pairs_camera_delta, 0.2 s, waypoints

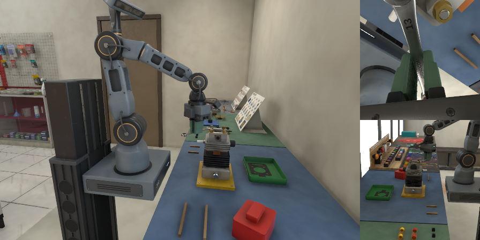R 66 39 786, -1 97 24, 65 19 -73, 12. Base. Camera 456, 1 -97 -25

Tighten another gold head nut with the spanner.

position x=+4 y=-1 z=+2 rotation rx=+0.0 ry=-1.2 rz=-0.3 grip=-12
